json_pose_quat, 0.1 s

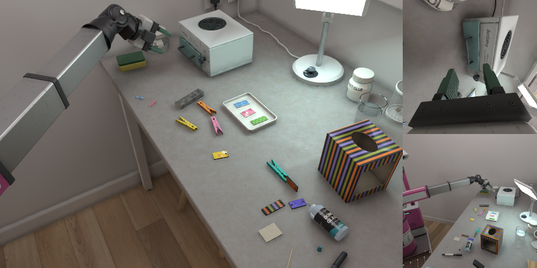R 90 1042 111, 54 56 -63, 36 53 77, 51. Camera 541 66 690, -24 69 -69, 96 28 -6
{"arm": {"position": [0.090, 1.042, 0.111], "rotation": [0.183, 0.293, 0.854, 0.388], "gripper": 0.051}}

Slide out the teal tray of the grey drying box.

{"arm": {"position": [0.099, 1.057, 0.094], "rotation": [0.167, 0.332, 0.840, 0.395]}}
